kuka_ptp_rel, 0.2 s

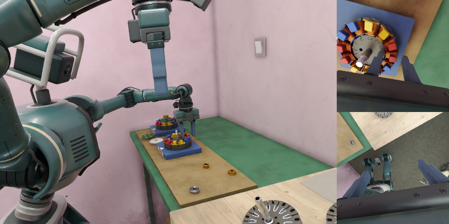R joints -15 144 42 77 -40 111 -155, 385 -298 410, 0 0 -100, 0 -100 0, 110. L joints 92 63 -87 91 -89 95 132, 481 375 78, 0 0 -100, 97 25 0, 42. Torso joints 326. Base. Camera 389 -768 465, 1 97 -23, 99 -3 -10

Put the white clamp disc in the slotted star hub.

L: GRIP(52.0)
